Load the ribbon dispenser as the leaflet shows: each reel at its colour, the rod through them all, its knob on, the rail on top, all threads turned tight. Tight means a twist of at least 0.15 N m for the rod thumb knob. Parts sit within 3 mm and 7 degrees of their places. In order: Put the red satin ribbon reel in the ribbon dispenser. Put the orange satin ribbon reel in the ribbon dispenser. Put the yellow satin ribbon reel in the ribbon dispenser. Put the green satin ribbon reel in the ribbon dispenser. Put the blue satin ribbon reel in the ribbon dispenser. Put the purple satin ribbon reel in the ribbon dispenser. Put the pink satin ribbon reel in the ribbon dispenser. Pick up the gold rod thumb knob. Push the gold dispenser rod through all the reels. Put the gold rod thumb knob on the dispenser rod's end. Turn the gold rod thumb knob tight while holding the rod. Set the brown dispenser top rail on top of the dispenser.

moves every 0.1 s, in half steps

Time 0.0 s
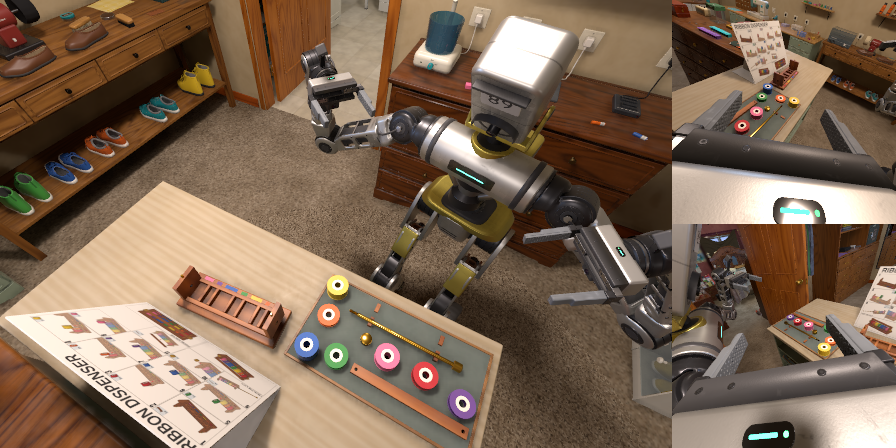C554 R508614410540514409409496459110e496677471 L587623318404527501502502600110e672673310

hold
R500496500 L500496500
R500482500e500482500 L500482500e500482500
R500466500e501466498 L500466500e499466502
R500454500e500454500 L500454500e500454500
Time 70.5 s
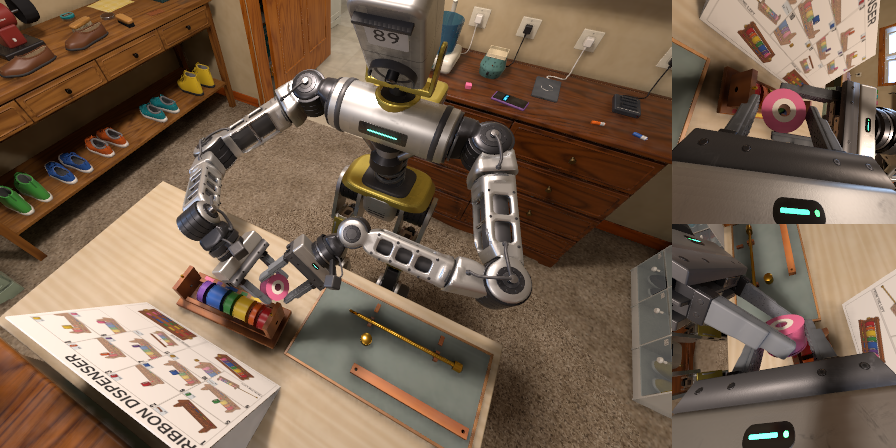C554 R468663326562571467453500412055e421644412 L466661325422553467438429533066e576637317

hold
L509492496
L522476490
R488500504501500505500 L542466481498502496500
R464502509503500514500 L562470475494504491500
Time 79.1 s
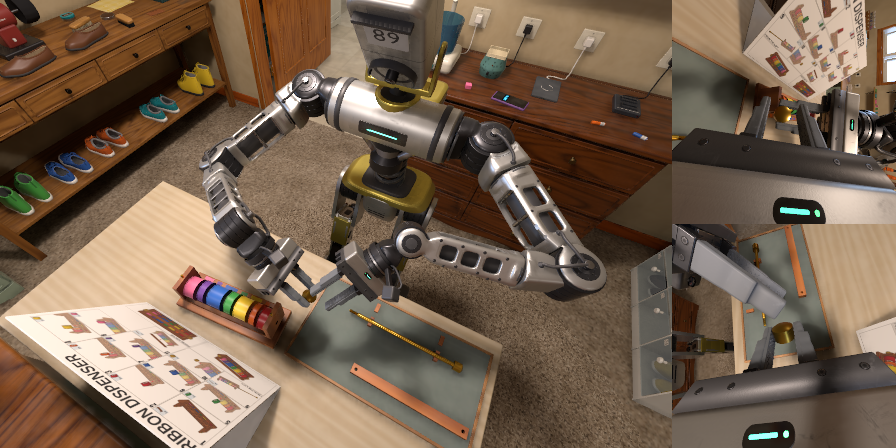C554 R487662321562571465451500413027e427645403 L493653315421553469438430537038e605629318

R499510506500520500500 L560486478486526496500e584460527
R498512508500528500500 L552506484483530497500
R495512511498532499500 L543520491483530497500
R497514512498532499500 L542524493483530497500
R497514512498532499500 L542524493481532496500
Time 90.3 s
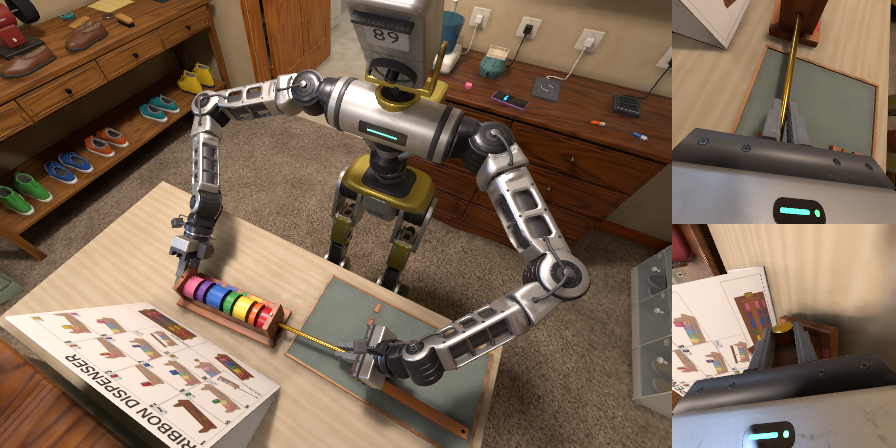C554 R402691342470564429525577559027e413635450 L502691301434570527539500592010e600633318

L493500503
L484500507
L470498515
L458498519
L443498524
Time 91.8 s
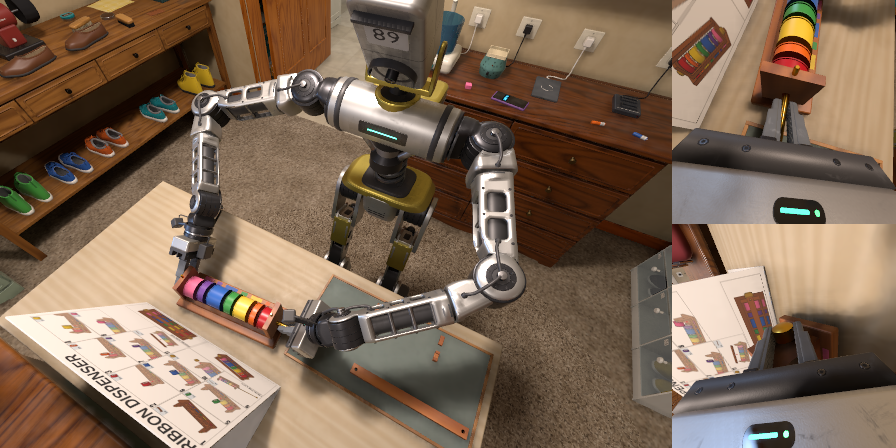C554 R402691342470564429525577559027e413635450 L468691315434570527538500592010e573634316

hold
hold
hold
L500500500500500500525
R500498500
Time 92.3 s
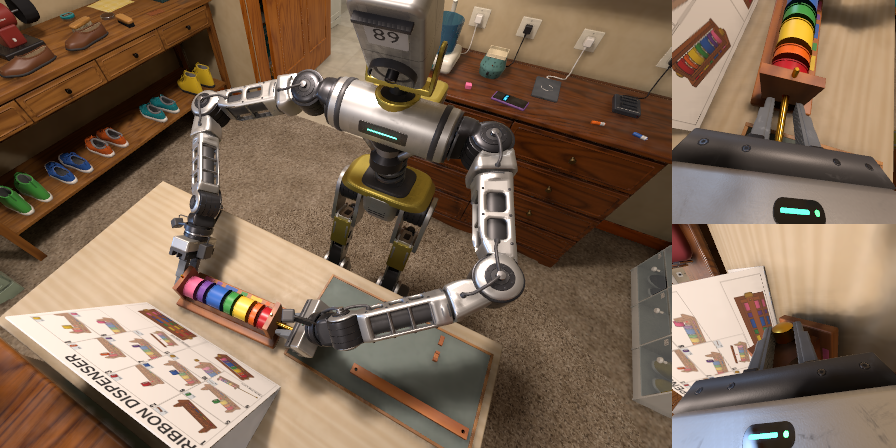C554 R402691342470564429525577559027e413635450 L468691315434570527538500592027e572634316

hold
hold
L512500496
L534500486e529492494
L557500476
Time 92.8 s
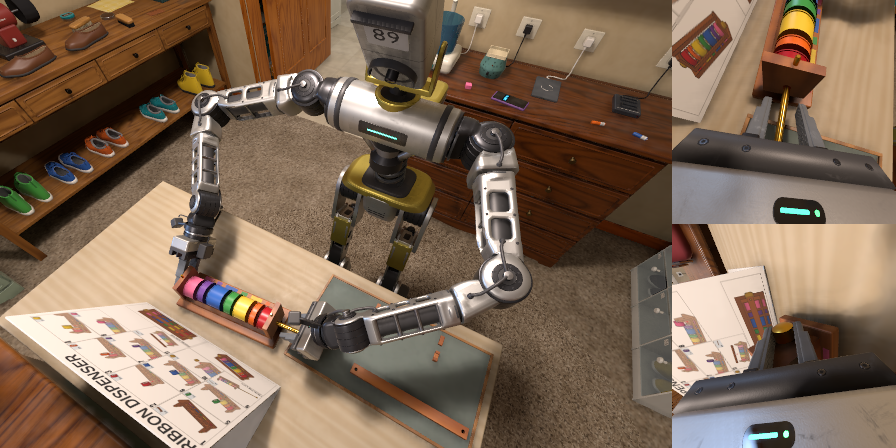C554 R402691342470564429525577559027e413635450 L473691313434570527538500592035e575634316

L573500469501500498500
L568500473501502498500
L550500479
L532500486
L517500491
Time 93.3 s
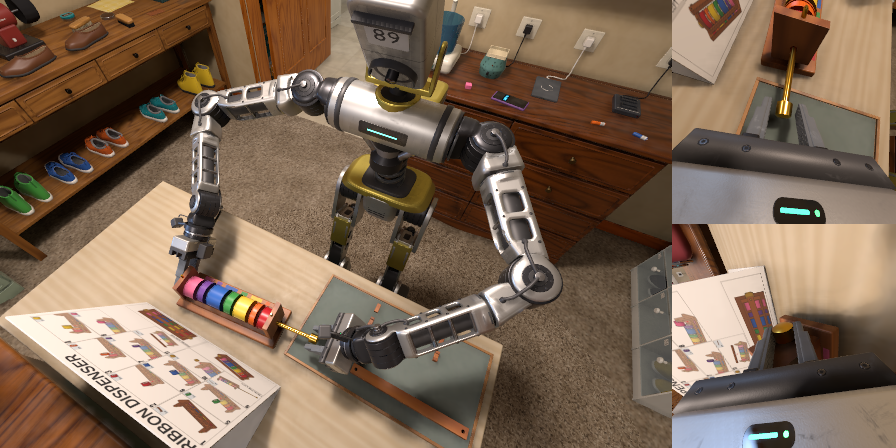C554 R402691342470564429525577559027e413635450 L486691308435571528539500592035e588633316

L507500497
L504500498
L503500499
hold
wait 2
L500500500500500500478
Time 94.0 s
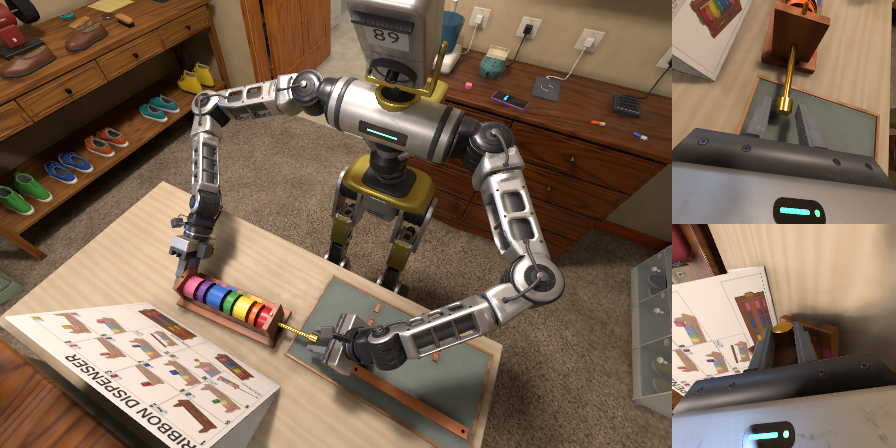C554 R402691342470564429525577559027e413635450 L487691307435571528539500592035e588633316

hold
hold
hold
L488500504
L468500514
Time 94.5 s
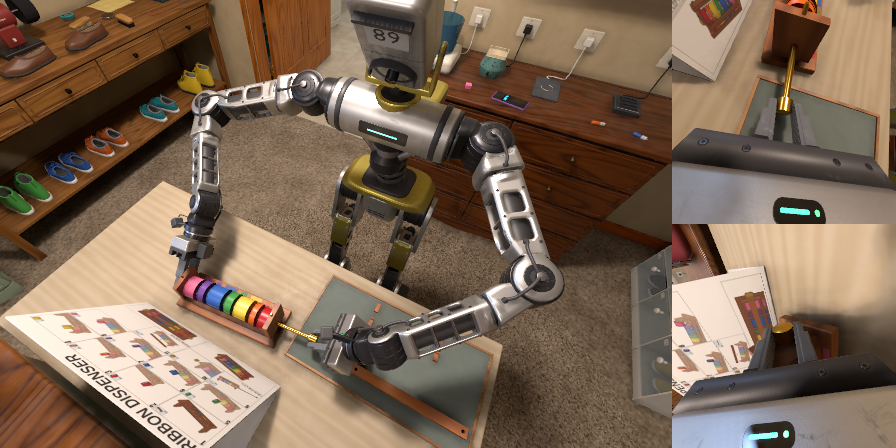C554 R402691342470564429525577559027e413635450 L487691307435571528539500592021e588633316

L453500520
L446500523
L450500521501500503500
L458500519
L468500514
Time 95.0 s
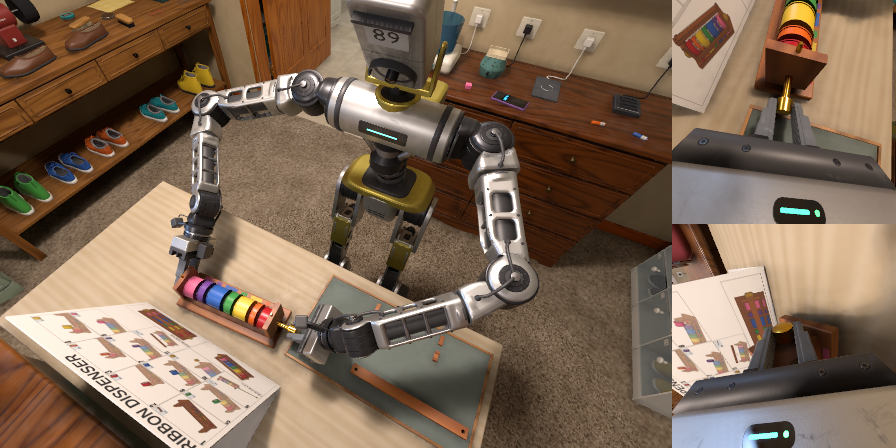C554 R402691342470564429525577559027e413635450 L474691313435570528539500592021e577634316

L477500512
L484500507
L488500504
L491500504
hold
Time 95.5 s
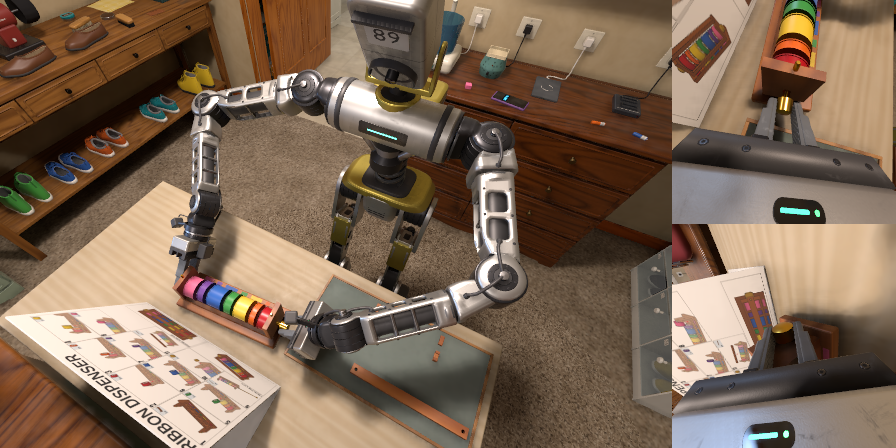C554 R402691342470564429525577559027e413635450 L469691315435570528539500592021e573634316

hold
hold
L493500503
L487500506500500500500
L483500509
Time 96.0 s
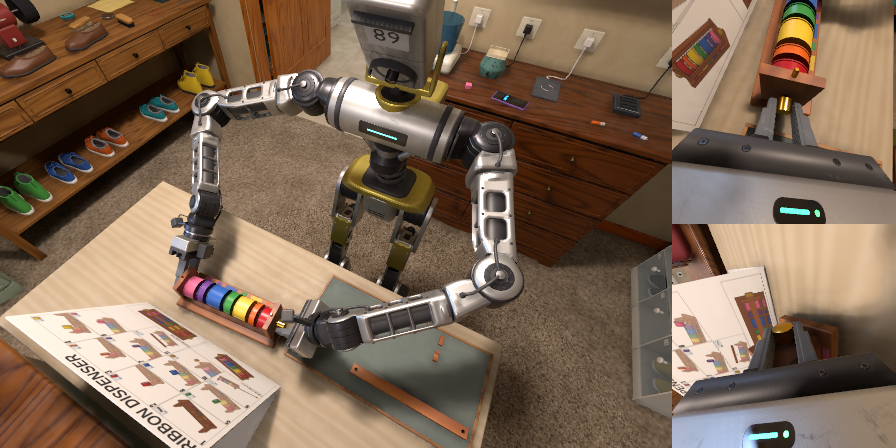C554 R402691342470564429525577559027e413635450 L468691315435570528539500592021e572634317

L487500506
hold
hold
R501500498516500493500 L495500501488500504500
R502500501533500487500 L495500501476500509500
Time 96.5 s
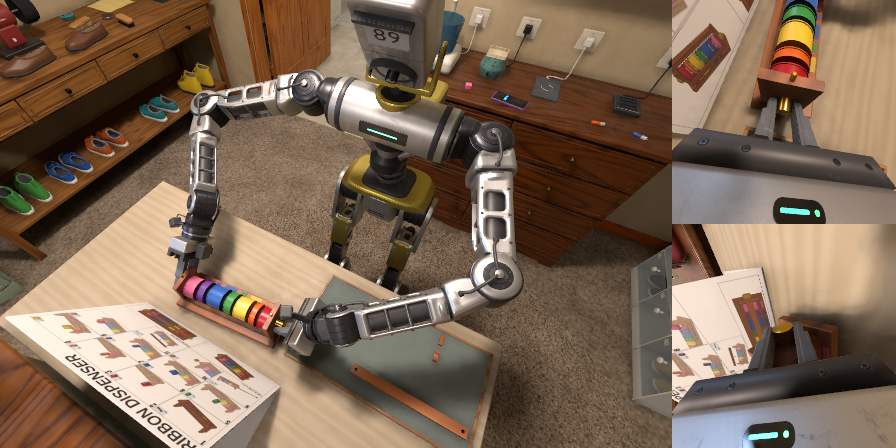C554 R401691342471567432526574562027e413635449 L467691316434571525539503592021e571634316

R502502501546500481500 L495500501469500512500e511472493
R503504502551500477500 L496500500466500514500
R504502500548500478500 L497500501466502514500
R504502500545500480500 L497500501468502514500
R504500500544500482500e508488425 L498500503472502511500
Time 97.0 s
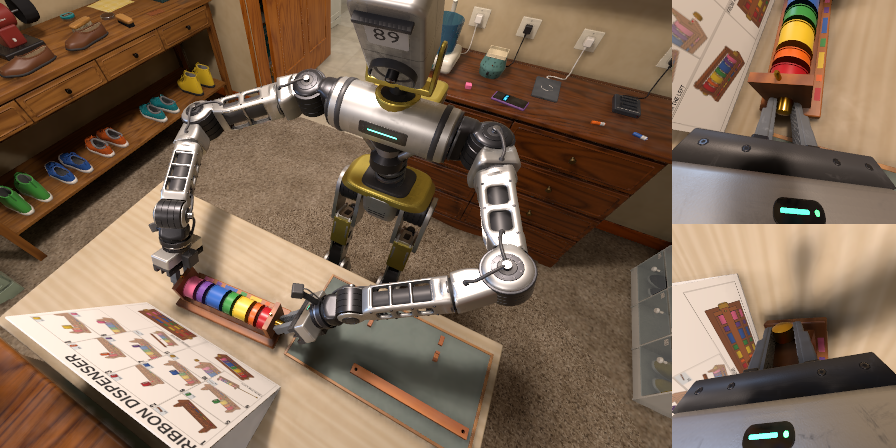C554 R402692342486593467536536586027e412632432 L466691315425566504535535587022e573625315

R506500501544500482500 L497500505474504512500e520534502
R506500501544500482500 L497500505473504514500
R506500501545500480500 L497500505471502513500
R506500501545500480500 L497500505471502513500
R507498500543500484500 L497500505471502513500
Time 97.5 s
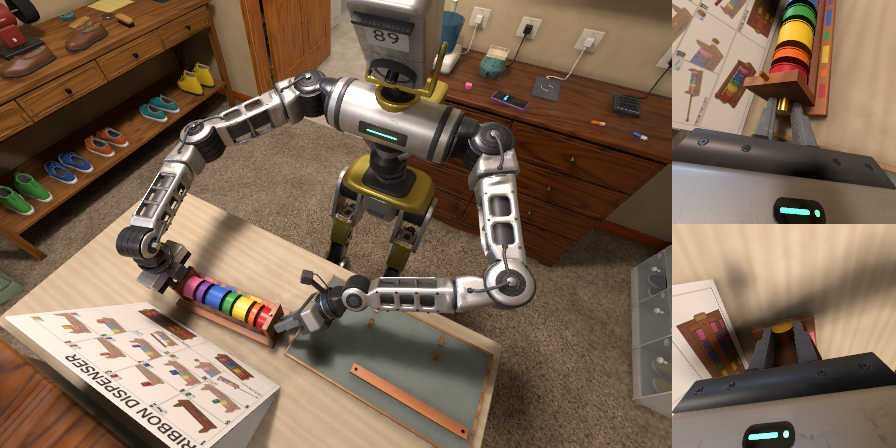C554 R402692343505599510538489592027e418630409 L466691315418555486530562572021e580639317

R507498500534500486500 L497500505477502512500
R507500500525500489500 L498500503484502507500
hold
R508500498505500499500
hold
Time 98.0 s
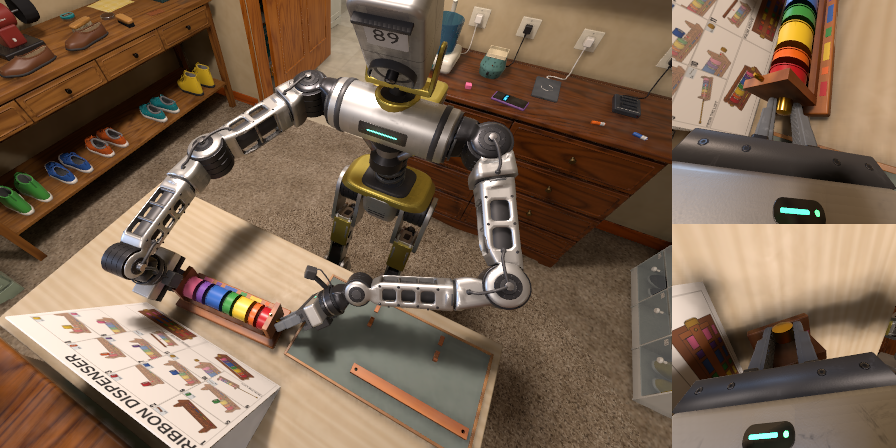C554 R402692344510596524537474589027e427629395 L466691315416551481527570566021e583647320

hold
R507502497481502496511 L498500503515504495511
R505504496464504494500 L501500503529504487500
R503502499456504495500 L499500502533502485500
R501502498459502494500 L502500501532500486500
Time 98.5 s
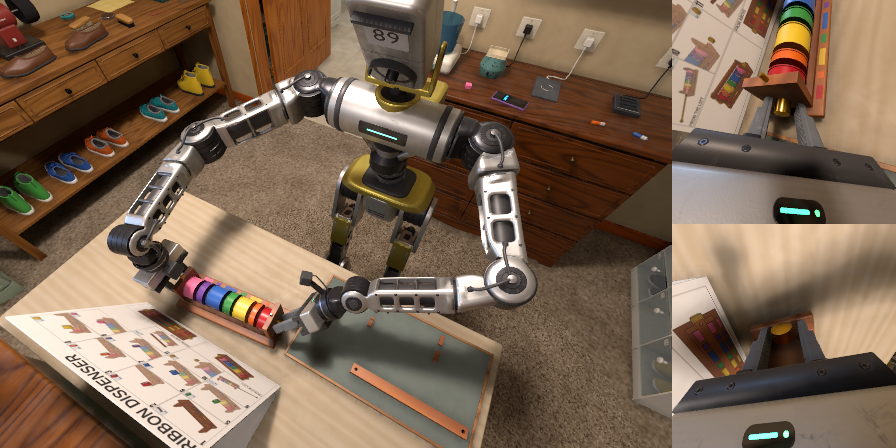C554 R402692343513599499538495592038e418631409 L466691316420560493533554578032e579637316

R501502498461500495500 L500502500529500487500
R501502498463498496500 L502500497529500487500
R499500497461498495500 L502500497529498487500e476462497
R498500496452494494500 L499500497536498482500
R498500496441492493500 L501502503547500480500
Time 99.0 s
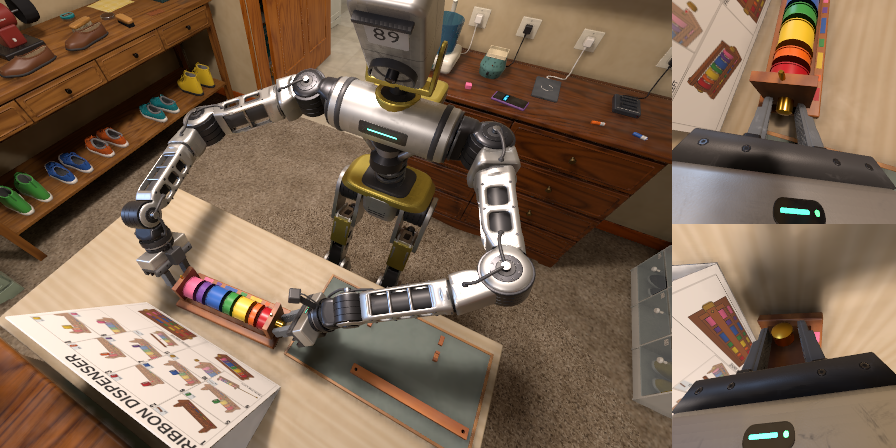C554 R402692342519590461536531588038e413634430 L466691315429570512537523590032e573626315

R498498499434488493500 L500500504555502479500
R497496498430482495500 L501500505556502478500
R494496499428480499500 L501498503557500476500
R493496500429476501500 L499500502557500476500
R493496500435476503500 L499500502555500479500
